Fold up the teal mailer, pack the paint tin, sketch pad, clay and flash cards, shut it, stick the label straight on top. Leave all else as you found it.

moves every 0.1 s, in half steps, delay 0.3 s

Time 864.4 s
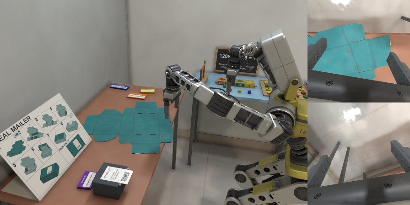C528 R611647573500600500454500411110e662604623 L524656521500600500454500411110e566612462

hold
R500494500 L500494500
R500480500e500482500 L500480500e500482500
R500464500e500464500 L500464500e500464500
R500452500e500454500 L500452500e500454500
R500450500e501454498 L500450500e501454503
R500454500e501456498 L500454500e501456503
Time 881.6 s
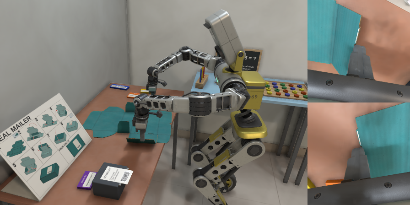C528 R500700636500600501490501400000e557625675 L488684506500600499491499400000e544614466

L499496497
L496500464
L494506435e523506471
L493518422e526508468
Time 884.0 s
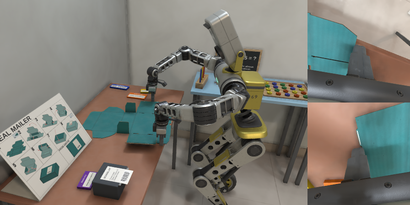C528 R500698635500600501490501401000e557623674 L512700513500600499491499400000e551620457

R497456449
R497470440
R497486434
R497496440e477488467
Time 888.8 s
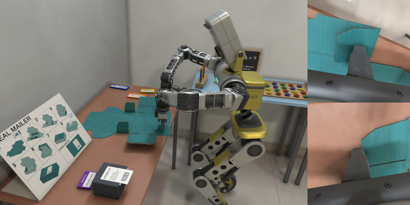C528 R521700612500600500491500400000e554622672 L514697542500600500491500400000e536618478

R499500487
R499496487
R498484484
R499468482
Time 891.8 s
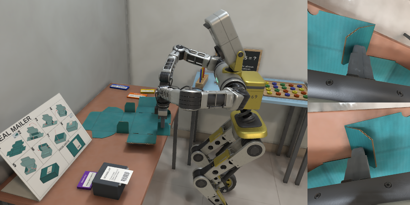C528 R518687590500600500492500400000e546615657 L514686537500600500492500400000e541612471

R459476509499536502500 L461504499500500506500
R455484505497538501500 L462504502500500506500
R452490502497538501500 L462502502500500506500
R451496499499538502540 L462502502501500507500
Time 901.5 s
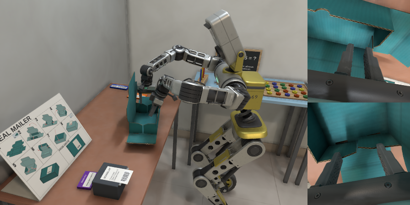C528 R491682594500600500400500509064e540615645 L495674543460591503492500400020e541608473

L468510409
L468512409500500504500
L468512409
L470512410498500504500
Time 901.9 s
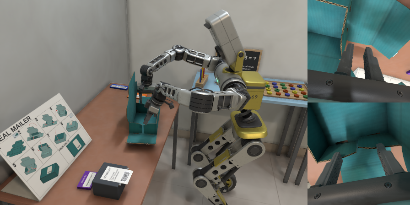C528 R491682594500600500400500509064e540615645 L489675523457590504492500400020e551613460

L470516410500498504500e536518470
L472530417500498504500e532518474
L474546431500500504500e523522481
L484570461500500504500e505524493
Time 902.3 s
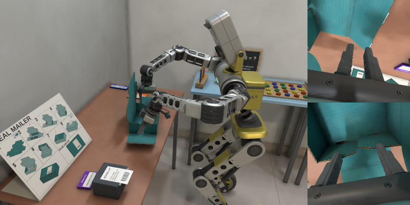C528 R491682594500600500400500509064e540615645 L482677504454589504492500400020e559618451

L494582489498500504500
L498558504
hold
hold
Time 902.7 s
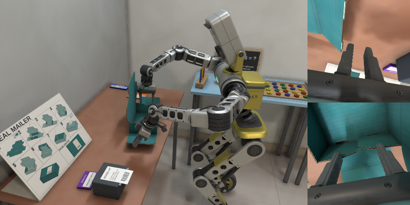C528 R491682594500600500400500509064e540615645 L478688492451587504492500400020e561623449

hold
hold
L498504506
L495502511500500500512
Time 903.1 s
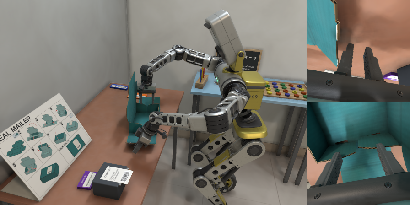C528 R491682594500600500400500509064e540615645 L478693492450587504492500400020e560623449

L498486516
L499470519500498500526
L499460523
L499464530501500498524
L499464534
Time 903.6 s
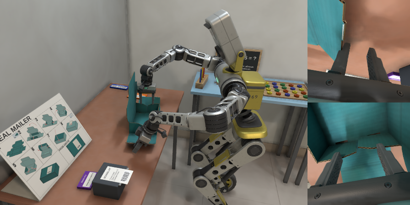C528 R491682594500600500400500509064e540615645 L478690494450586503492499400046e560622450

L500470541500500500508
L500476543
L498480540e482480517
L499480539
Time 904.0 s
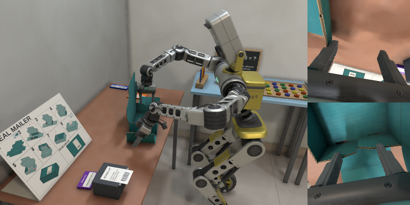C528 R491682594500600500400500509064e540615645 L479682501450587504492500400080e558619452

L500478543
L499478554
L499482560
L500490567
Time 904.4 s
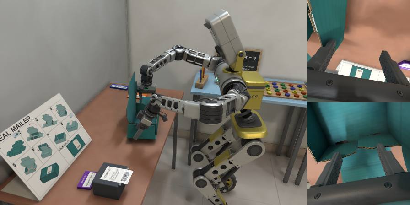C528 R491682594500600500400500509064e540615645 L480677510450587503492500400080e554616456

L502502570e465482542
L501512565
L500518558
L499526545
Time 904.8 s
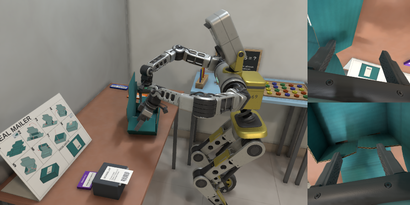C528 R491682594500600500400500509064e540615645 L481673523450587504492500400080e547612464

L498534536500500500483
L500534532
L500536530500500500482
L500536522
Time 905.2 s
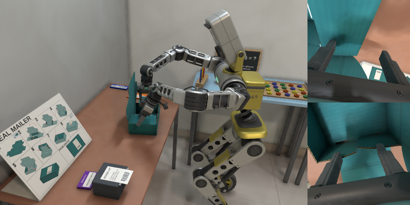C528 R491682594500600500400500509064e540615645 L481677534450586504493500400080e541613471

L498544510501502498487
L497542501
R505530498 L500548504502502496486e493514506
R506530500 L500556500
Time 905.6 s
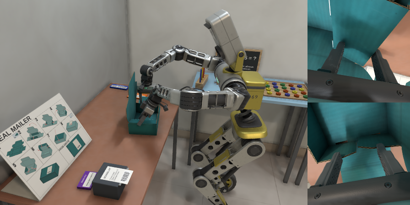C528 R491682594499600499400499509064e540615645 L481683539449586502494499400040e538615474

L500566496499502493481
L499572491
L498576488494500493477
R493508501501500498500 L493508501499500497500
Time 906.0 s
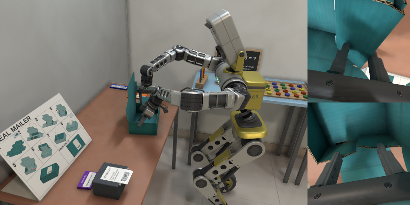C528 R491682594499600499400499509064e540615645 L481683538447585505492502400033e539615473

hold
hold
L500512500492500499504
R499508502
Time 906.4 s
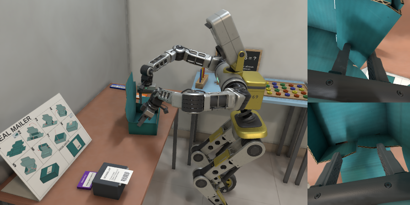C528 R490682594499600499400499509064e540615645 L481682538448585510492506401029e540616471

hold
L498508499494498500497
L498506499496500500495
R499512502501506498500 L498508499
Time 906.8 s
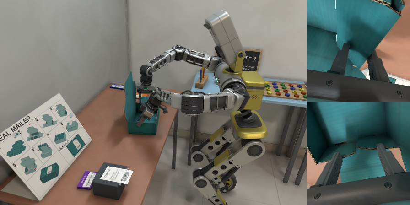C528 R490682594499600499400499509064e540615645 L481683539448585509491505401033e540616472

R500518504499516497500 L498512499496500500504
R500520504499516497500
L498514499494498498506
R500514504
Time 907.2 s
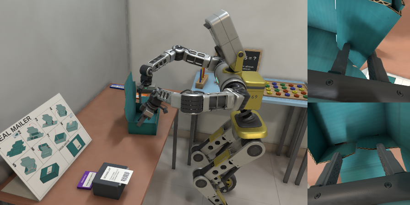C528 R490682594499600499401499512063e540615645 L481683538447585509491505400031e540616471

R500506504
R500490504
R499466502501502498500
R497462501
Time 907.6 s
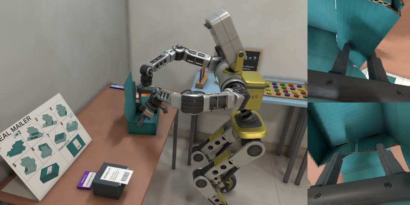C528 R490682594499600498401499517064e540615645 L481683538447585509491505401031e540616471

R498480499
hold
hold
hold
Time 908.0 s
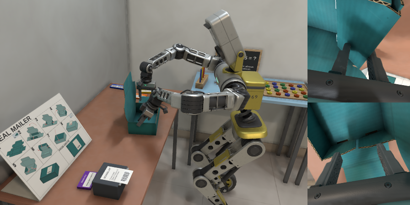C528 R490676594499600499402499518064e541612645 L481683538447585509491505400031e539616472

hold
hold
R497506501
hold
hold
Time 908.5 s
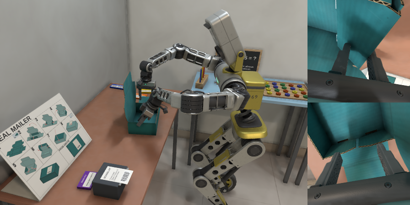C528 R490676594499600499402500518064e541612645 L481683538447585508491504400030e539616472

hold
R498498514
R499496530500498500500
R497498540504486502500
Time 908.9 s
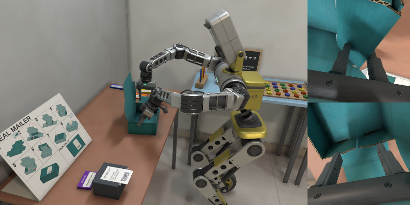C528 R490676594499600499402500518064e541613645 L481683538447585508491504400030e539616472

R498502540508472506500
R498504540510466508500
R498504542510464508460
R498504542512464507460
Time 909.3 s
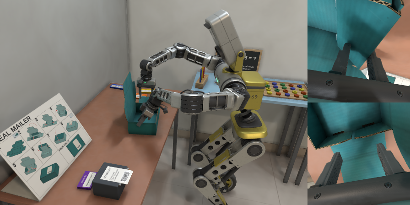C528 R490676602497600502400497507064e543612650 L481683538447585508492504400030e539616472

R498504542512464507466
R498506542510464508500e518490529
R500506541510464508500e518490529
R500504541512464507500
